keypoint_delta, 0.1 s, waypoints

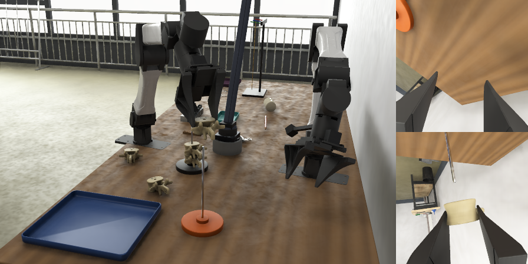R 15 286 838, 26 56 -79, 95 -1 31, 47. L 248 428 859, -26 87 -41, 94 33 11, 75. Camera 538, 0 34 94, 100 -1 0

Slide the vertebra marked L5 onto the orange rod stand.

R499505498506500501497500499
